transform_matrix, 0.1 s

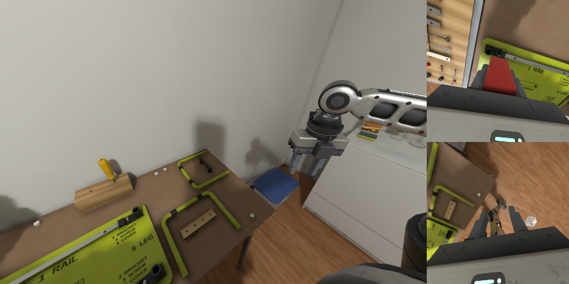R 278 -401 266, 0 0 -100, -52 -85 -1, 46. L 432 505 181, 0 1 -100, 28 -96 -1, 42. Base. Head -25 34. Camera 119 -39 561, 75 -36 -55, -43 -90 0
right matrix: 0.853 -0.522 0.004 0.278 -0.522 -0.853 0.005 -0.401 0.001 -0.006 -1.000 0.266; gripper: 0.046
left matrix: 0.959 0.282 -0.001 0.432 0.282 -0.959 0.010 0.505 0.002 -0.010 -1.000 0.181; gripper: 0.042
base: 0.000 0.000 0.000
head: -0.445 0.586

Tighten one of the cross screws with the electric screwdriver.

right matrix: 0.853 -0.521 0.001 0.279 -0.521 -0.853 0.005 -0.400 -0.001 -0.005 -1.000 0.266
left matrix: 0.960 0.280 0.004 0.432 0.280 -0.960 0.003 0.506 0.005 -0.002 -1.000 0.173; gripper: 0.001
